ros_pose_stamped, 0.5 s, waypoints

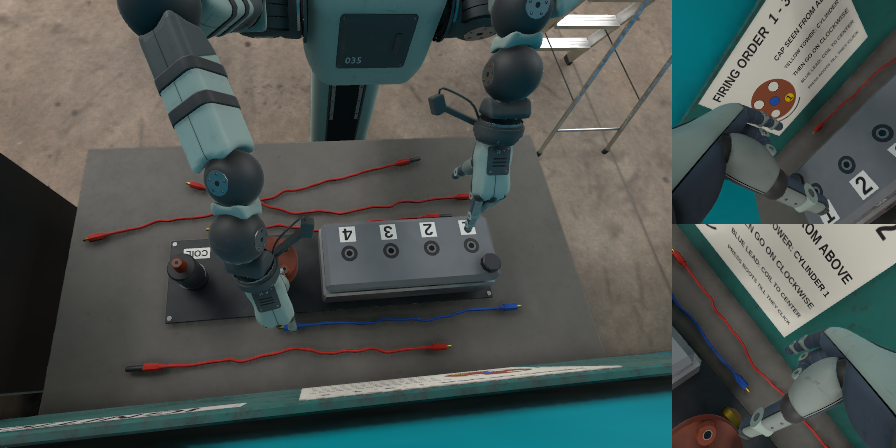R 596 -196 208, -24 11 -97, 96 17 -22, 58, tips 13 -9 104, 13 87 104, 5 37 62, -9 34 56. L 473 102 307, 0 -2 -100, -100 0 0, 58, tips 13 9 104, 13 -87 104, 5 -37 62, -9 -34 55. Base. Camera 709 -169 829, -37 10 -92, 9 99 7
right_pose: {position: {x: 0.5964, y: -0.1960, z: 0.2084}, orientation: {x: -0.643, y: -0.755, z: 0.037, w: 0.126}}
right_gripper: {position: 0.0584}
right_thumb: {thumb_x: 0.0128, thumb_y: -0.0091, thumb_z: 0.1036}
right_index: {index_x: 0.0130, index_y: 0.0870, index_z: 0.1043}
right_middle: {middle_x: 0.0050, middle_y: 0.0368, middle_z: 0.0625}
right_ring: {ring_x: -0.0086, ring_y: 0.0337, ring_z: 0.0559}
left_pose: {position: {x: 0.4735, y: 0.1018, z: 0.3068}, orientation: {x: 0.707, y: -0.707, z: 0.005, w: 0.007}}
left_gripper: {position: 0.0583}
left_thumb: {thumb_x: 0.0128, thumb_y: 0.0091, thumb_z: 0.1036}
left_index: {index_x: 0.0130, index_y: -0.0870, index_z: 0.1043}
left_middle: {middle_x: 0.0050, middle_y: -0.0367, middle_z: 0.0625}
left_ring: {ring_x: -0.0087, ring_y: -0.0340, ring_z: 0.0553}
base: {forward: 0.0000, left: 0.0000, turn_left: 0.000}

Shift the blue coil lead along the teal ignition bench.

right_pose: {position: {x: 0.5957, y: -0.1951, z: 0.1973}, orientation: {x: -0.643, y: -0.755, z: 0.037, w: 0.125}}
right_gripper: {position: 0.0305}
right_thumb: {thumb_x: 0.0129, thumb_y: 0.0111, thumb_z: 0.1046}
right_index: {index_x: 0.0131, index_y: 0.0671, index_z: 0.1052}
right_middle: {middle_x: 0.0047, middle_y: 0.0363, middle_z: 0.0632}
right_ring: {ring_x: -0.0086, ring_y: 0.0337, ring_z: 0.0564}
left_pose: {position: {x: 0.5191, y: 0.1834, z: 0.2535}, orientation: {x: 0.707, y: -0.701, z: 0.061, w: 0.066}}
left_gripper: {position: 0.0304}
left_thumb: {thumb_x: 0.0130, thumb_y: -0.0111, thumb_z: 0.1046}
left_index: {index_x: 0.0131, index_y: -0.0671, index_z: 0.1052}
left_middle: {middle_x: 0.0048, middle_y: -0.0362, middle_z: 0.0632}
left_ring: {ring_x: -0.0086, ring_y: -0.0340, ring_z: 0.0552}
base: {forward: -0.0001, left: 0.0000, turn_left: 0.000}
